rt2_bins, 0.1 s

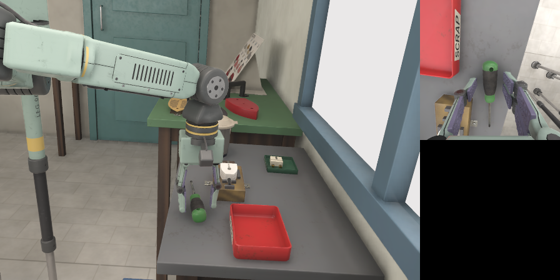R 657 7 742, 0 1 -100, -89 -46 0, 52. Base. Camera 879 -623 1123, -29 89 -35, 94 33 6

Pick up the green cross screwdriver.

0 128 128 125 128 128 128 144 128 128 128
